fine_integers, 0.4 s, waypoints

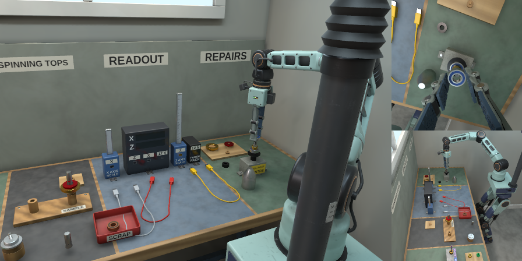R 553 -217 167, 0 0 -100, 56 -83 0, 33. Base. Camera -348 456 621, 84 -39 -38, -41 -91 3
55311,-21735,16709,-29977,-9262,17,3325,0,0,0

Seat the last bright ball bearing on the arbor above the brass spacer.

55282,-21772,16012,-29997,-9232,-2,2313,10,13,0
